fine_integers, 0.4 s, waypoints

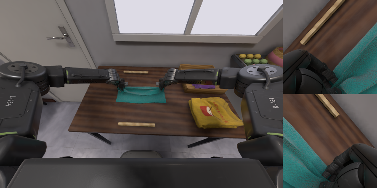R 573 -145 796, -13 -2 -99, 98 14 -13, 5, tips 13 31 104, 17 48 106, 3 48 105, -11 43 103, -23 43 92. L 573 141 796, -12 2 -99, -98 13 13, 4, tips 14 -29 105, 19 -47 106, 3 -45 106, -11 -40 103, -23 -40 92. Base. Head 0 54. Camera 128 0 1340, 59 0 -81, 0 -100 0
57329,-14503,79620,-20050,-23037,1472,464,1309,3075,10426,1737,4785,10561,325,4813,10531,-1072,4307,10257,-2314,4315,9156,57313,14122,79572,20130,-23016,-1499,427,1444,-2891,10457,1928,-4671,10600,323,-4484,10562,-1068,-4000,10286,-2275,-4038,9206,0,0,0,16,9408

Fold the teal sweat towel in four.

56643,-14483,79302,-19952,-22964,1632,0,1536,5175,9526,1717,3617,10120,401,4217,10221,-1022,4233,10244,-2312,4310,9156,56708,14122,79327,20061,-22932,-1609,0,1504,-5082,9568,1666,-3292,10002,400,-3903,10230,-1094,-3901,10258,-2280,-4033,9206,-2,-22,-2,45,9404
